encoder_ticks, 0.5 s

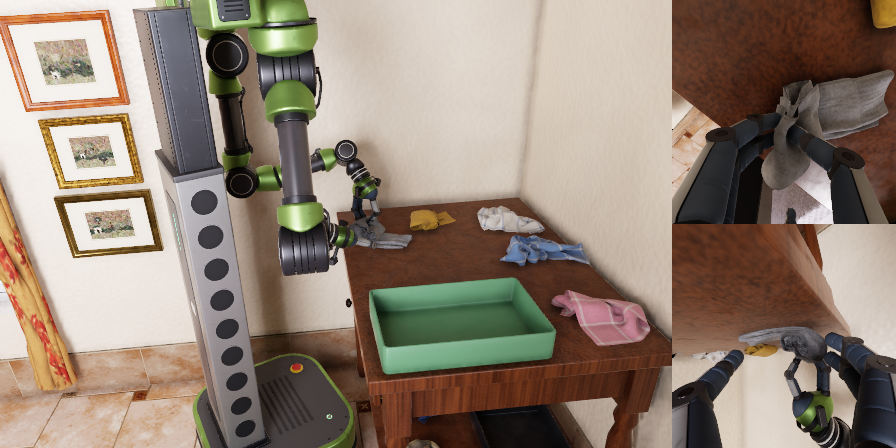R joints -69 -39 117 -66 -77 -17, 318 -64 824, 69 46 -56, -55 84 0, 89, tips 0 -54 146, 12 52 147, -12 53 147. L joints -15 -8 111 34 -78 125, 426 58 817, 2 -4 -100, 34 -94 5, 3, tips 0 9 142, 12 -11 145, -12 -10 145. Torso joints 629. Base. Camera -327 -1252 1542, 39 81 -43, 89 -46 -5
1267,1608,3383,1297,1175,1853,89,0,-54,146,12,52,147,-12,53,147,1875,1961,3312,2440,1161,3475,3,0,9,142,12,-11,145,-12,-10,145,629,0,0,2048

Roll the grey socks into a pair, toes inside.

1267,1608,3383,1297,1175,1853,90,0,-54,146,12,53,147,-12,53,147,1783,2039,3277,2282,1077,3610,0,0,-14,129,12,9,136,-12,9,135,629,0,0,2048
